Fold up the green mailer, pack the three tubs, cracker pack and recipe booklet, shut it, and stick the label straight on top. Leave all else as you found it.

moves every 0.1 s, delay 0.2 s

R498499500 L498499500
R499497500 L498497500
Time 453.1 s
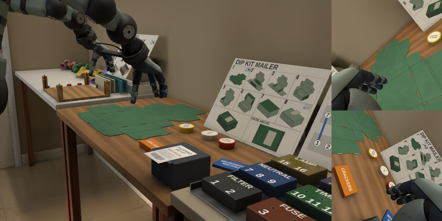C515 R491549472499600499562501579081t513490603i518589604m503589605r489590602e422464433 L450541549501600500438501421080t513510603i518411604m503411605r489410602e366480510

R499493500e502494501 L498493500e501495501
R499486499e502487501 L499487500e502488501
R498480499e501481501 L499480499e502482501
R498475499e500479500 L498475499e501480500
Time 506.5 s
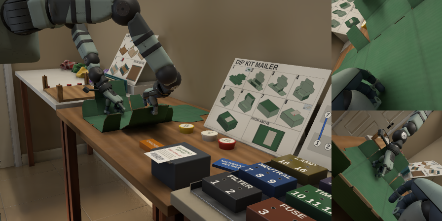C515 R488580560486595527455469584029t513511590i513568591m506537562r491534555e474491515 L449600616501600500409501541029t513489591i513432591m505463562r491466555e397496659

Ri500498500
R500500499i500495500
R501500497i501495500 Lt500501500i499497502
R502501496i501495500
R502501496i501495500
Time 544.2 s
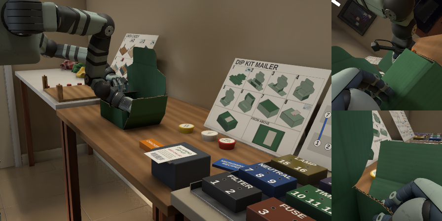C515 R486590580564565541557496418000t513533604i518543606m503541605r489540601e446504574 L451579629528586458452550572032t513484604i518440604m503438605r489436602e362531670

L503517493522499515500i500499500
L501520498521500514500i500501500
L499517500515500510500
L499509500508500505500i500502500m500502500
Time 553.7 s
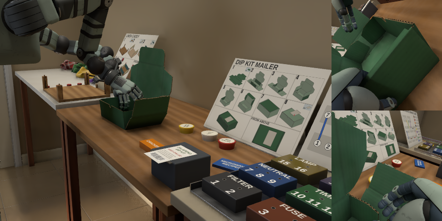C515 R476571578544581540570498428020t513522604i518556605m504554605r490554603e445476571 L453594629502600497445504583004t513457603i517441605m503440604r490439602e379526665

R487495506488467499500t500501500
R487495507488466499500e506489488
R486495508488466499500e514487479
R487497508489467499500e521485470
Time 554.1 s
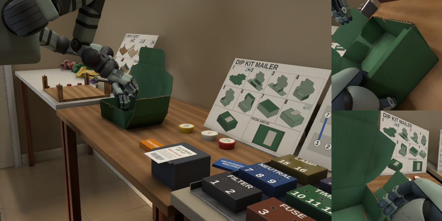C515 R469567580524589539594489468021t512522605i518556605m503556605r490556602e443469569 L453594629502600497445504583004t513457603i517441605m503440604r490440602e379526665

R488498508489468499500e522481464
R488498508488468499500e516477463
R487498510489468499500e509476465
R485498512492468498500e514486464 Li500515496r500506498
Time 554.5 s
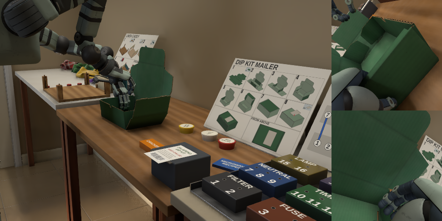C515 R464567584507595531598487518020t512523605i518556605m503556605r490556602e450462559 L453594629502600497445504583004t513457603i517441605m503440604r490440602e379527665

R484499514496468497500e524501460
R484502517498467496500e530513459
R484504518500466496500e527521465
R484504520501465496500e522522474
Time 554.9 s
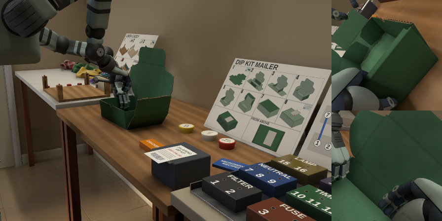C515 R457566589498598520579489561020t512523605i518556605m503556605r490556602e455456545 L453594629502600497445504583004t513457603i517441605m503440604r490440601e379526665

R484505521502464495500e516521487
R483506522502464495500e509517500
R482507523501463496500e504514508 L499500500500500500500
R482507523501463496500
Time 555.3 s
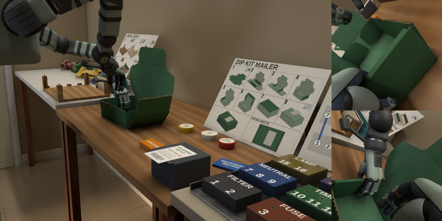C515 R451568597495598519539484591020t512523605i518556605m503556605r490556602e464464534 L453594629502600497445503583004t513457603i517441605m503440604r489440601e379526665

R483506522501464495500 Lt502479489
R483506522501464495500
R483505523501464495500
R486505518501471496500
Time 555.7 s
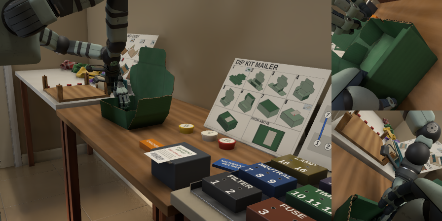C515 R444571607492598517486482597020t512523605i518556605m503556605r490556602e464469540 L453594629502600497445504583004t513457603i517441605m503440604r489440601e379527665

R492502509501486498500
R497500501500496500500 L499500499
hold
hold
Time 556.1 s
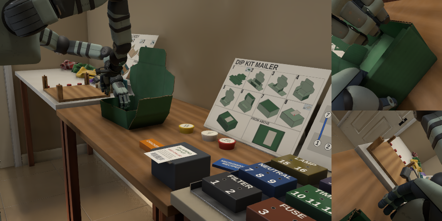C515 R439573614491598515449483584020t512523605i518556605m503556605r490556602e461472549 L453594630502600497445504583003t513457603i517440605m503440604r489440601e379527665

R504506495500498500500 Lt501482491i500514496m501505499r500504499
R507511491500495500500 Lt500486493i500512497m501504499
R506512491500495500500 Lt500488495i500510498m501503500r500503499
R504510494500496500500 Lt500490496i501509498m500502500
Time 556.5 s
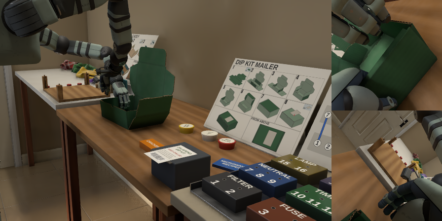C515 R439574614491598515447483583020t512523605i518556605m503556605r490556602e462473549 L453594629502600497445504583004t513457603i517440605m503440604r489440601e379527665

R502509496 Lt500490496i501508498
R500508498 Lt500491496i500507498m500501499r501502499
R500507499 Li500506498
R499507499
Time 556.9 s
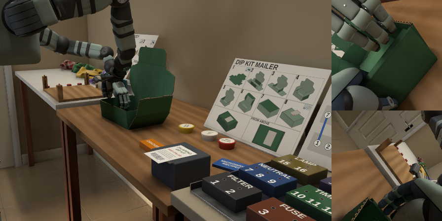C515 R441578611489598514442483580020t512523605i518556605m503556605r490556602e463477549 L453594629502600497445504583005t513458604i518440605m504440605r489441601e379527666

Lm500501500r500501500
Lt500492497
hold
Ri499502501 Lt500492497i500506499
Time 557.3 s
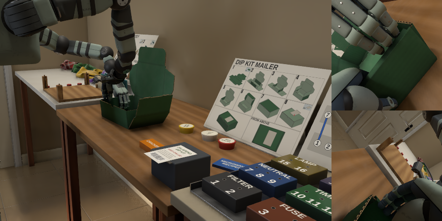C515 R441580611489598514442482580019t512523605i518555605m504554605r490556602e464479549 L453594629502600497445503583005t513457603i518440605m504439604r490440601e379527665

R500501499m500503502
R500495499
R499487500 Lt500491497i500508499m500503500
R499480500m499503501 Lt500490497
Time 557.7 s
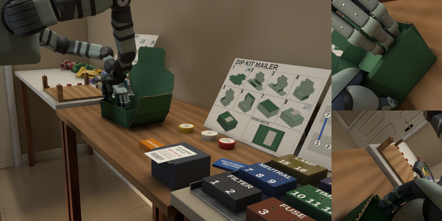C515 R441581611489598515442482580019t512523605i517555605m504554605r490556602e464479549 L453594630502600497445503583005t513458604i518440605m504439605r490440601e379527665

R500480498i501500500m500500499
R500487498m500499499
R499495498
hold
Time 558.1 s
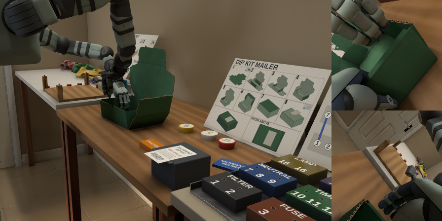C515 R442574611490598514442483580021t512523605i517556606m503557606r490556602e462473548 L453594629502600497445504583005t513458604i518440605m503440605r490440601e379527666

R500499499
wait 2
R500499500
R501500500
hold
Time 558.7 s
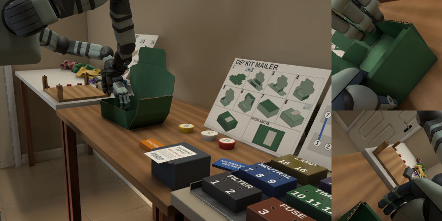C515 R442573611490598514442483580021t512523605i518556606m503556605r490556602e462472547 L453594629502600497445504583005t513458604i518440605m503440605r490440601e379527665

hold
hold
R499507501
R498515503
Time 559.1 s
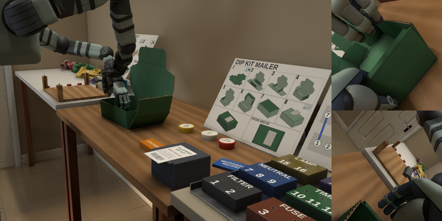C515 R442573611490598514442483580021t512523605i518556606m503556605r490556602e462472548 L453594629502600497445504583005t513458604i518440605m503440605r490440601e379527666

R498516502
R499512500
R500510498
R500508498
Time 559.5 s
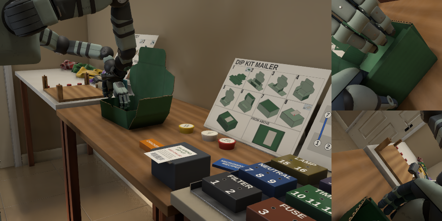C515 R442578612489598514442483580021t512523605i518556606m503556605r490556602e463477549 L453594629502600497445504583005t513458604i518440605m503440605r490440601e379527665

R500507498
R500507498499500499500
hold
Ri499500500 Lt502490496m500503499
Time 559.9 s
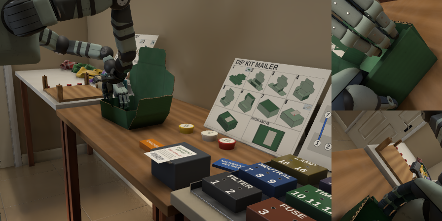C515 R442579612489598515442481579020t512523605i518556605m503555605r490556602e463479550 L453594629502600497445503583005t512458604i518440605m503440605r490440601e379527665

Lt501492497i500506499m500502499
R501508497 Lt500497499i500502500m500501500r500501500
Lt499500500i500499500m500499500r500499500
R502509497 Lt500501500
Li500499500m500499500r500498500
R502510497 Lt500501500i500499500m500498500
R502511497i500499501 Lt500503500i500497500m500497500r500497500
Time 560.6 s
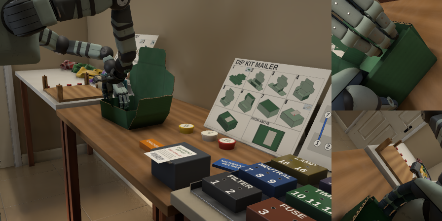C515 R441579612489598516442481579020t512523605i517556605m503555605r490556602e464479550 L453594629502600497445503583007t512459604i518439605m503439605r490439601e379527665

Lt500510500i500493500m500493500r500493500
R502512496 Lt501514500i500493500
R502513496 Lt500515500i500496500m500497500r500496501
R502514496 Lt500512500i500500499m500501500
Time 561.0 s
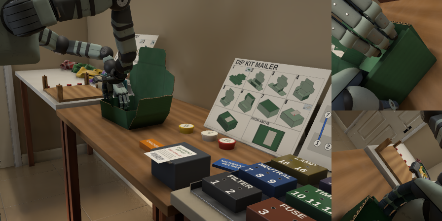C515 R442580612488598516442480579021t512523605i518556605m503555605r490556602e464480549 L453594629502600497445503583013t512462604i518436605m503436605r490436601e379527665

Ri500498501 Li500502500r500501501
Li500503500m500503500r500502500
Li500503500m500503500r500503500
Ri499497500 Li500503500m500503500r500503500
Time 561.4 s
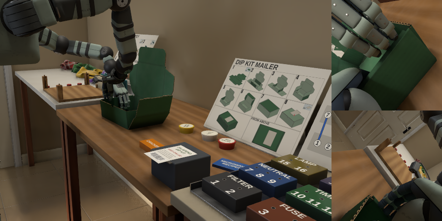C515 R442580612488598517442479579021t512523605i518557605m503556605r490556602e464480549 L453594629502600497445503583031t512477604i518433605m503433605r490432602e379527665

Li500503500m500503500r500503500
Li500503500m500503500r500503500
Li500503500m500503500r500503500
Li500503500m500503500r500503500
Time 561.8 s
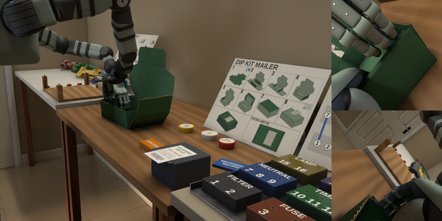C515 R442579612488598517442479579021t512523605i518556606m503556605r490556602e464480549 L453594629502600497445503583029t512478604i518437605m503437605r490435602e379527665

Ri500497499 Li500503500r500503500
L501500502m500502500r500503500
Lr500503500
L500500501
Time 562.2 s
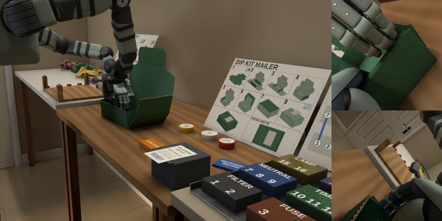C515 R442580612488598517442479579021t512523605i518556605m503556605r490556602e464480549 L453594629502600497445504583026t512478604i518439605m503440605r490439602e379527665

Lm500502499r500502500
Li500502500
R502508495i499496500 Lm500502499r500502499
R503498493 Lr500503499
R504488493i499494500 Li500502500m500502500
R503478495i500496500
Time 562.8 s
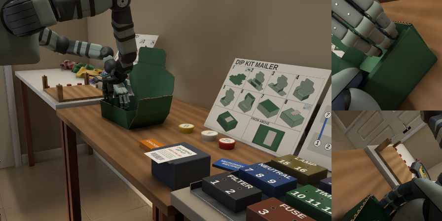C515 R442580612488598516442480579021t512523605i518558605m503556605r490556602e464480549 L453594629502600497445504583026t512478604i518440605m503440605r490441603e379527665

R500480495i501501500 Lm500500501
R499489496i501503500 Lr500499500
Li500501500m500501500
hold
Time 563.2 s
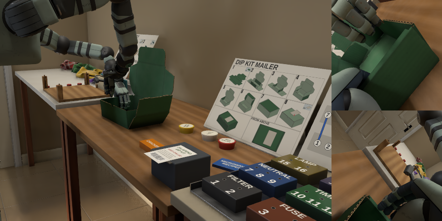C515 R444573610490598514442482580019t512523605i517553605m503556605r490556602e463473547 L453594630502600497445503583024t512478604i518442605m503442605r490443602e379526666

hold
hold
hold
R498500499
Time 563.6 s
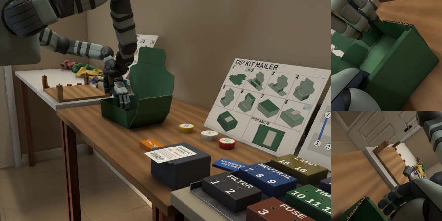C515 R444573609490598514442483580020t512523605i518555605m503556605r490556602e463472546 L453594630502600497445503583023t512478604i518442605m503442605r490442602e379526665

hold
hold
hold
L500500498t500497500i500504500m500504500r500503500
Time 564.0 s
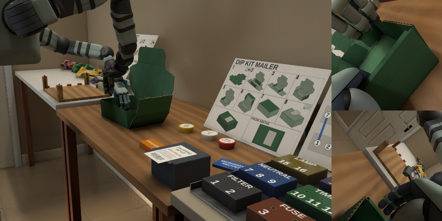C515 R443573609490598514442483580020t512523605i518555605m503556605r490556602e463472547 L453594630502600497445503583023t512478604i518442605m503442605r490442602e379526665

L501500497t500496500i500506500m500505500r500504500
L501499496t500496500m500505500r500504500
L501499496t500496500i500506500m500505500r500504500
Lt500496500i500506500m500505500r500504500
Lt500496500i500506500m500505500r500504500
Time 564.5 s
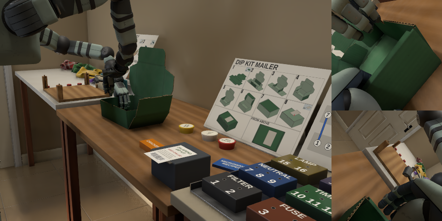C515 R443573609490598514442483580020t512523605i518555605m503556605r490556602e463472547 L454594629502600497445503583015t512475604i518447606m503447605r490446602e380527665

Lt500496500i500502499m500506499r500504500
Lt500501500m500506499r500504500
Lt501497499i500504499m500501499r500506500
Lt501491497i499507498m500501499r500508500
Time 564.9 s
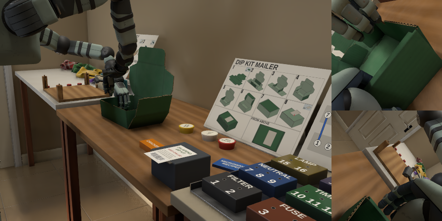C515 R443573609490598514442483580020t512523605i518555605m503556605r490556602e463472547 L454594628502600497445503583007t512472605i518452606m503452606r490450602e380527665

Lt502484495i499510497m500502498
L498499499i499508497r500502499
Lm500503499r501504498
hold
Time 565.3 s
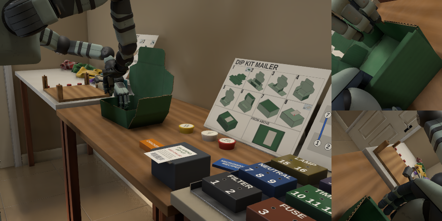C515 R443573609490598514442483580020t512523605i518555605m503556605r490556602e463472547 L454594628502600497445503583005t513472604i517454605m503453605r489455603e380527665

Lt501486495r501503499
hold
L497499500500501500500m500502499
L491499504500503500500
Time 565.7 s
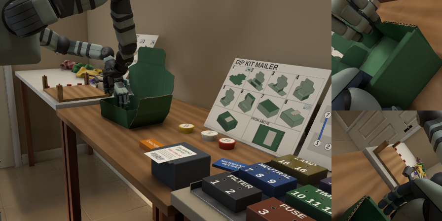C515 R443573609490598514442483580020t512523605i518555605m503556605r490556602e463472547 L454594628502600497445503583005t513471604i517454605m503454605r490455603e380527665

L487499507500505500500
L485499508500505500500
L488499506500504500500
Lt500487495i500510496
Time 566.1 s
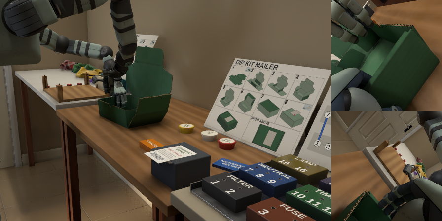C515 R443573609490598514442483580020t512523605i518555605m503556605r490556602e463472547 L450594630502600497449504586004t513471604i517453605m503454605r490455602e378526666

L498499500
hold
hold
R516486494t500497500i500503500m500503500r500503500
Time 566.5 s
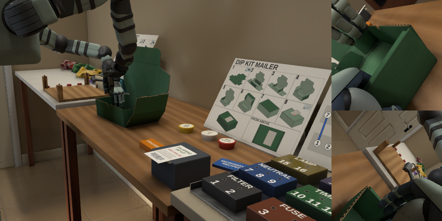C515 R443573609490598514442483580020t512523605i518555605m503556605r490556602e463472547 L448594632502600497451504587004t513471604i518453605m503454605r490456602e376525668

R533474487t500494500i500507500m500507500r500507500
R541474477500501500500t500493500i500507500m500507500r500507500e507487470
R540483469499502500500e508493469
R540488465499502499500e507496470 Lt499487496m501501500r500502499
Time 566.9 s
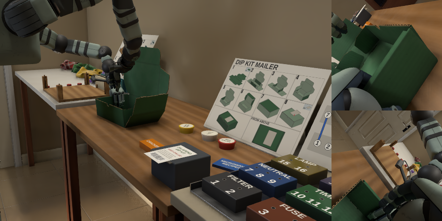C515 R452566606490598514442483580028t512519605i518560605m503560605r490560602e463469542 L448594632502600497451504587004t513471604i518453605m503454605r490456602e376525668

R539490464499502499500
R538491463499502499500
R538492463499503499500
R538492463499503499500
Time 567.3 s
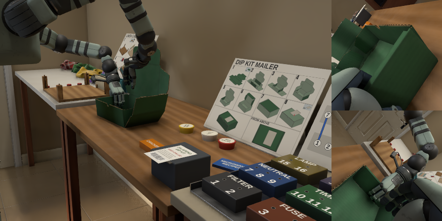C515 R470561591491599513445484582035t512516605i518563605m503563605r490563602e466465529 L448594632502600497451504587005t513471604i518453605m504454605r490456602e376525668

R538492463499502499500
R538495461
R535498460499501500500
R534502459
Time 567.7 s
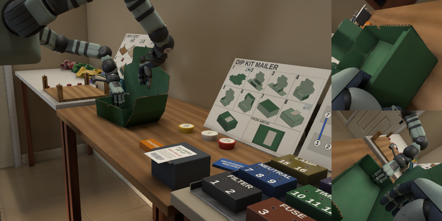C515 R486558576493599513447486584035t512516605i518563605m503563605r490563602e467466518 L448594632502600497451504587005t513471604i518453605m504454605r490456602e376525668

R533507462501500501500 Lt498487495
R524519471506500504500
R516530479512500507500
R510529485512500507500e505562478
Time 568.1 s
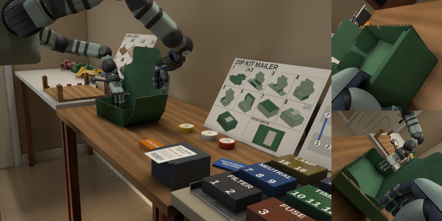C515 R501560559491599514448484584035t512516605i518563605m503563605r490563602e470474508 L448594632502600497451504587005t513471604i518453605m504454605r490456602e376525668

R505515490
hold
R496498502500500500500
hold
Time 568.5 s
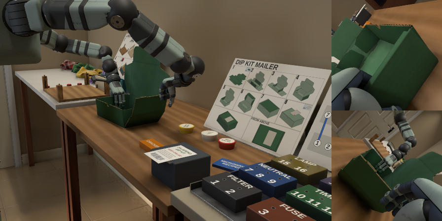C515 R505570554484595526450469581035t512516605i518563605m503563605r490563602e472494500 L449594632502600497451503587005t513471604i518453605m504454605r490456602e376525668

L499500500
R495504503503500502500
R487515508510500506500
R482523511514499508500
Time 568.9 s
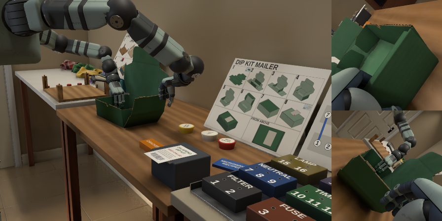C515 R504570555483595527450469581035t512516605i518563605m503563605r490563602e472495500 L448594632502600497451503587005t513471604i518453605m504454605r490456602e376525668

R483526513513498508500
R484523517510498506500
R484517519508498505500
R484506520505498503500
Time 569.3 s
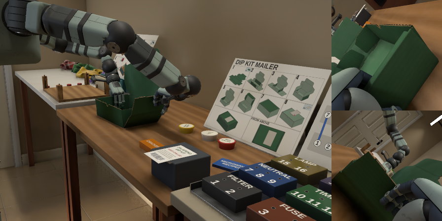C515 R497579561472586542453450572035t512516605i518563605m503563605r490563602e470511499 L448594632502600497451503587005t513471604i518453605m504454605r490456602e376525668

R484495520501498500500
R483488521498499498500
R483487522 Lm499500500r500503498
R482490521498500499500
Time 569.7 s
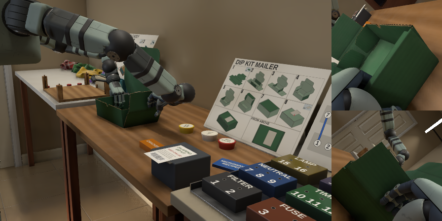C515 R492581569469583546452445568035t512516605i518563605m503563605r490563602e470517503 L448594632502600497451503587005t513471604i518453605m504454605r490456602e376525668

R483493520
R484498518
R485504518
R487508516498500498500
